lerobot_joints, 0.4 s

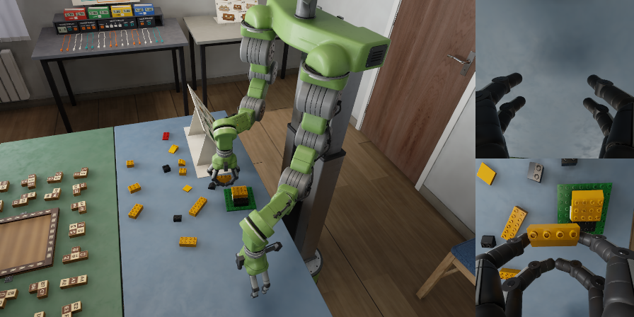R joints -43 -37 71 78 120 146 1, 318 17 147, 1 -1 -100, -95 30 -1, 57, tips 18 -37 146, 18 36 146, -18 7 139, -18 -7 139. L joints 35 -9 42 80 119 149 -8, 402 419 119, 0 0 -100, 4 100 0, 86, tips 18 51 146, 18 -51 146, -18 -51 146, -18 51 146. Torso joints 765. Base. Camera 698 884 1074, -34 -68 -65, -90 43 2
{"right_j1.pos": -42.6, "right_j2.pos": -37.1, "right_j3.pos": 71.3, "right_j4.pos": 77.7, "right_j5.pos": 120.3, "right_j6.pos": 146.5, "right_j7.pos": 1.0, "right_grip.pos": 45, "right_thumb_x.pos": 18.4, "right_thumb_y.pos": -37.3, "right_thumb_z.pos": 146.1, "right_index_x.pos": 18.4, "right_index_y.pos": 35.8, "right_index_z.pos": 146.1, "right_middle_x.pos": -18.4, "right_middle_y.pos": 6.7, "right_middle_z.pos": 139.0, "right_ring_x.pos": -18.4, "right_ring_y.pos": -6.8, "right_ring_z.pos": 139.0, "left_j1.pos": 34.7, "left_j2.pos": -9.3, "left_j3.pos": 42.2, "left_j4.pos": 80.5, "left_j5.pos": 119.2, "left_j6.pos": 149.3, "left_j7.pos": -8.3, "left_grip.pos": 68, "left_thumb_x.pos": 18.3, "left_thumb_y.pos": 50.8, "left_thumb_z.pos": 146.3, "left_index_x.pos": 18.4, "left_index_y.pos": -51.5, "left_index_z.pos": 146.5, "left_middle_x.pos": -18.4, "left_middle_y.pos": -50.6, "left_middle_z.pos": 146.4, "left_ring_x.pos": -18.4, "left_ring_y.pos": 50.5, "left_ring_z.pos": 146.4, "t1.pos": 764.9, "forward.pos": 0.0, "left.pos": 0.0, "turn_left.pos": 0.0}

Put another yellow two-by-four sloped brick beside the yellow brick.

{"right_j1.pos": -55.4, "right_j2.pos": -28.1, "right_j3.pos": 52.4, "right_j4.pos": 81.8, "right_j5.pos": 130.0, "right_j6.pos": 134.4, "right_j7.pos": 23.0, "right_grip.pos": 34, "right_thumb_x.pos": 18.4, "right_thumb_y.pos": -12.8, "right_thumb_z.pos": 140.2, "right_index_x.pos": 18.4, "right_index_y.pos": -0.1, "right_index_z.pos": 134.1, "right_middle_x.pos": -18.4, "right_middle_y.pos": 4.7, "right_middle_z.pos": 138.2, "right_ring_x.pos": -18.4, "right_ring_y.pos": -4.7, "right_ring_z.pos": 138.2, "left_j1.pos": 34.7, "left_j2.pos": -9.3, "left_j3.pos": 42.2, "left_j4.pos": 80.4, "left_j5.pos": 119.2, "left_j6.pos": 149.2, "left_j7.pos": -8.2, "left_grip.pos": 68, "left_thumb_x.pos": 18.3, "left_thumb_y.pos": 50.6, "left_thumb_z.pos": 146.3, "left_index_x.pos": 18.4, "left_index_y.pos": -51.1, "left_index_z.pos": 146.5, "left_middle_x.pos": -18.4, "left_middle_y.pos": -50.3, "left_middle_z.pos": 145.9, "left_ring_x.pos": -18.4, "left_ring_y.pos": 50.3, "left_ring_z.pos": 145.9, "t1.pos": 764.9, "forward.pos": 0.1, "left.pos": -0.2, "turn_left.pos": 0.0}
